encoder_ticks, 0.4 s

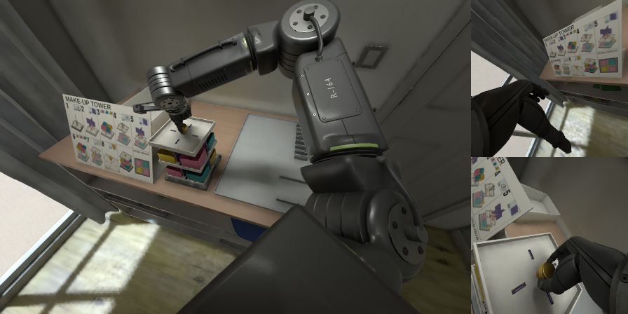R joints 122 34 -124 103 75 -71 96, 573 -165 242, -1 0 -100, 90 -43 -1, 19, tips 11 17 104, 12 60 106, 5 38 53, -8 34 49, -18 34 44. L joints -24 127 29 118 89 -50 57, 505 266 305, 0 0 -100, -100 0 0, 81, tips 13 10 103, 18 -89 104, 3 -90 105, -11 -90 102, -24 -88 86. Torso joints 756. Base. Head -38 49. Camera 116 -46 583, 52 -41 -75, -61 -79 0
3434,2430,641,3222,2896,1239,3145,19,11,17,104,12,60,106,5,38,53,-8,34,49,-18,34,44,1773,3494,2384,3393,3059,1479,2691,81,13,10,103,18,-89,104,3,-90,105,-11,-90,102,-24,-88,86,756,0,0,2048,1617,2605

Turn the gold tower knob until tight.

3378,2590,704,3198,3092,1537,2318,25,12,13,104,13,65,106,5,38,58,-8,33,52,-18,33,47,1773,3494,2384,3392,3060,1479,2689,81,13,10,103,18,-89,104,3,-90,105,-11,-90,102,-24,-88,86,755,0,0,2048,1618,2604
